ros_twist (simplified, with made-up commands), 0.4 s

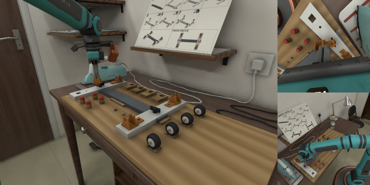R 383 450 866, 0 0 -100, 15 99 0, 4. Camera 315 -322 1084, 32 87 -38, 94 -35 -2

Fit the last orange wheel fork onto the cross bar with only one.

twist: {linear: {x: -0.126, y: -0.005, z: -0.004}, angular: {x: 0.00, y: -0.01, z: -1.54}}
gripper: {position: 0.000}
